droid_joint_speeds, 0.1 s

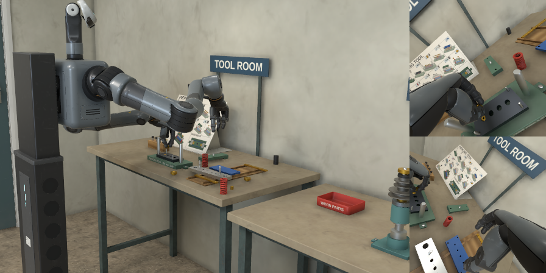R joints 33 62 -29 116 60 -67 20, 594 -210 1017, 1 0 -100, 88 47 1, 69, tips 17 4 124, 27 89 125, 6 89 125, -13 40 66. L joints 21 33 -44 113 5 -79 58, 558 107 887, 5 0 -100, -100 -4 -5, 4, tips 17 -36 123, 24 -55 125, 6 -57 124, -14 -43 56. Torso joints 685. Base. Camera -741 -1735 1393, 63 75 -20, 77 -64 1

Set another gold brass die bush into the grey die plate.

[0.00, 0.01, 0.01, 0.01, 0.00, 0.00, 0.00, 0.29, 0.000, 0.000, 0.000, 0.000, 0.000, 0.000, 0.000, 0.000, 0.000, 0.000, 0.000, 0.000, -0.07, -0.03, -0.11, -0.15, -0.17, 0.20, 0.03, 1.00, 0.000, 0.000, 0.000, 0.000, 0.000, 0.000, 0.000, 0.000, 0.000, 0.000, 0.000, 0.000, -0.002, 0.000, 0.000, 0.00]
